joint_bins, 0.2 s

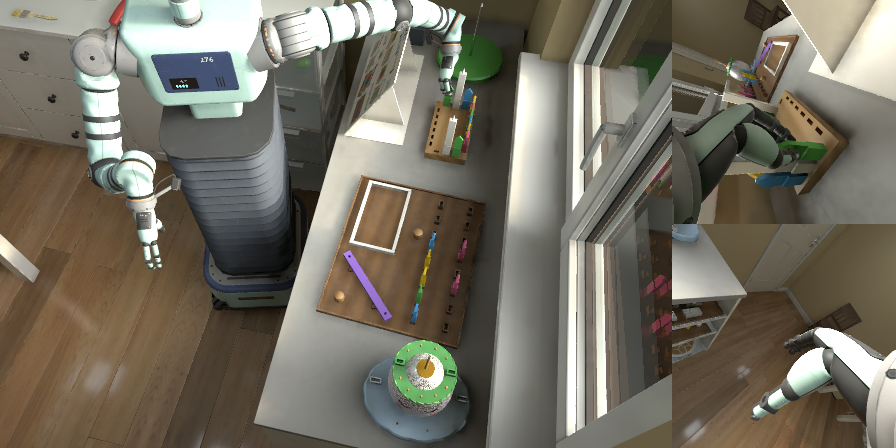R joints 33 13 -23 119 58 -138 88, 455 -100 239, 0 0 -100, 100 0 0, 81, tips 13 -10 103, 18 89 104, 3 90 105. L joints -48 73 -59 37 25 98 -19, -153 698 94, 13 26 -96, -93 35 -3, 6, tips 12 -28 105, 18 -47 106, 3 -46 106. Torso joints 313. Base. Camera 1124 334 1405, -52 -1 -85, 3 100 -3

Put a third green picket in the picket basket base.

128 128 128 128 128 128 128 255 128 128 128 128 128 128 128 128 128 124 132 129 134 130 128 126 41 128 131 128 128 124 128 128 123 128 128 128 128 128
